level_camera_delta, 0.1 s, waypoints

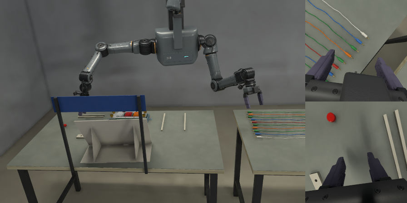R -601 868 1838, -27 96 -9, 25 16 95, 50. L 607 771 1582, 16 91 -39, -93 0 -37, 94. Base. Camera 958, -3 40 91, 100 7 0

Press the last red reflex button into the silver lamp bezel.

R417500476512456515500 L500500500501501500500 B500500500
